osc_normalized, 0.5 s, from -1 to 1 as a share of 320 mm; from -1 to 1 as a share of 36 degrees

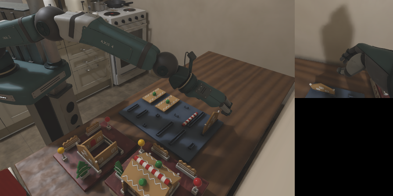R -32 851 1059, -48 39 -78, 55 83 8, 24, tips 15 28 124, 24 67 125, 6 67 125. Base. Camera 493 783 1456, -75 -26 -61, -33 94 0

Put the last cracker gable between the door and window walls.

[0.007, 0.000, -0.002, 0.000, 0.000, 0.000, 0.50, 0.000, 0.000, 0.000, 0.000, 0.000, 0.000, 0.000, 0.000, 0.000, 0.071, 0.004, 0.170]
